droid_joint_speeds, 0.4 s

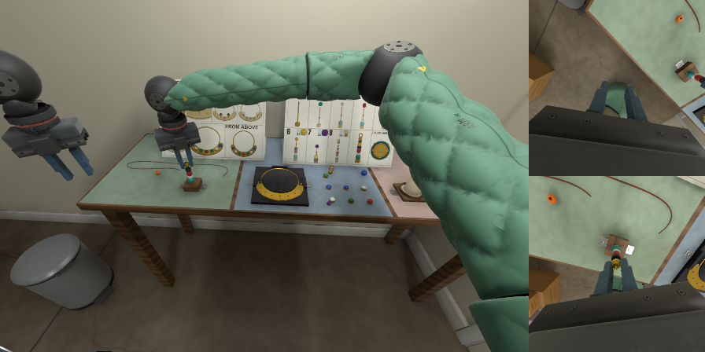R joints 102 -2 -97 93 -78 82 -120, 607 317 106, 0 0 -100, 55 -83 0, 15. L joints -15 81 38 135 99 -112 76, 452 501 180, 0 0 -100, 56 -83 0, 30. Torso joints 500. Head 7 41. Camera 143 17 488, 75 9 -66, 12 -99 0

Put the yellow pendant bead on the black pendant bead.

[-0.01, 0.00, -0.01, 0.01, -0.02, -0.01, 0.01, 0.92, 0.00, 0.00, 0.00, 0.00, 0.00, 0.00, 0.00, 0.73, 0.000, 0.00, 0.00]
